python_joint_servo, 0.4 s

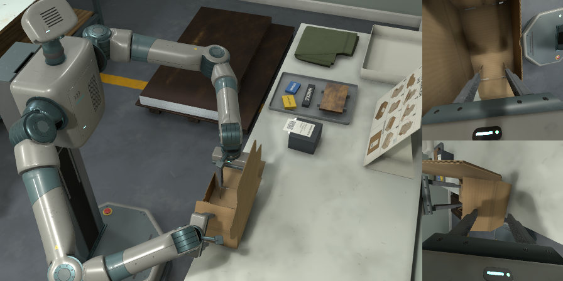R joints 39 47 -41 98 93 -74 35, 589 -209 904, 4 67 -74, -5 -74 -67, 87. L joints 80 15 -95 86 80 -81 -22, 620 13 886, 1 0 -100, -100 7 -1, 74. Torso joints 765. Base. Camera 897 -1121 2290, -21 68 -71, 97 26 -4
right.servo_j([0.673, 0.827, -0.710, 1.708, 1.618, -1.294, 0.611])
right.gripper.move(0.087)
left.servo_j([1.388, 0.268, -1.661, 1.507, 1.393, -1.417, -0.380])
left.gripper.move(0.074)
torso.move(0.765)
base.move(0.000, 0.000, 0.000)

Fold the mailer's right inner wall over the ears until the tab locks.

right.servo_j([0.860, 0.684, -0.934, 1.777, 1.281, -1.502, 0.938])
right.gripper.move(0.071)
left.servo_j([1.372, 0.264, -1.666, 1.483, 1.401, -1.413, -0.395])
left.gripper.move(0.075)
torso.move(0.764)
